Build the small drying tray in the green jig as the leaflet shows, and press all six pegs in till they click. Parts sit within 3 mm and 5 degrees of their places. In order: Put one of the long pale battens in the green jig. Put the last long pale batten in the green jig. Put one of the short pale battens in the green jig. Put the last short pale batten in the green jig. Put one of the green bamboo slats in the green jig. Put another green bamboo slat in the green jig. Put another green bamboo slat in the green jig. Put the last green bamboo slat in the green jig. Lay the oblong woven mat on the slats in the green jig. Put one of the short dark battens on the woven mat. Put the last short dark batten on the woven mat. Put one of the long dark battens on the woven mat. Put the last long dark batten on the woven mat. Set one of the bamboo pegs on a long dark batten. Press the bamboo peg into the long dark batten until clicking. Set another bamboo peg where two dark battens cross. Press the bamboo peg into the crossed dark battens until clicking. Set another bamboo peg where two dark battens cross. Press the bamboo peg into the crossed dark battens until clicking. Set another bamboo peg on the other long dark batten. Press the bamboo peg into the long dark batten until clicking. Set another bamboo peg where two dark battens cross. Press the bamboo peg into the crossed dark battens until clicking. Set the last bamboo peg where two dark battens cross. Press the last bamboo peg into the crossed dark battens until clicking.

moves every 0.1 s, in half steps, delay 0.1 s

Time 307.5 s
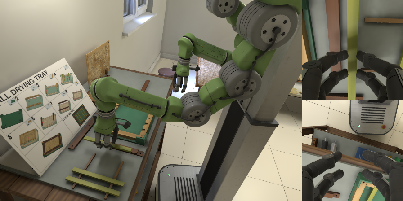C534 R552633484500600500506500400033t518475647i518524647m482524647r482476647e627585489 L472646395500600502475502403010t518512646i518486646m482487646r482512646e548597390

L527492651512500497500
L538496646514500497500
L548500643514500499500
L558506641512500499500
L563512635510500499500
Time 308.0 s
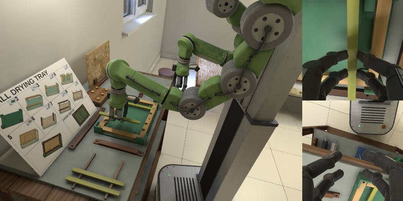C534 R552633484500600500506500400033t518475647i518524647m482524647r482476647e627585489 L481645433501599512475512404010t518512646i518486646m482487646r482512646e551598399

L557518614
L546524587
L529524551
L514522523
L505512507
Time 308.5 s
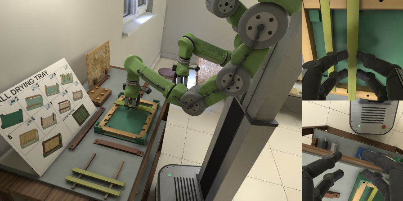C534 R552633484500600500506500400033t518475647i518524647m482524647r482476647e627585489 L492650457502599514475514404010t518512646i518486646m482487646r482512646e554599405

hold
L500500498502500500500
hold
hold
L502498498
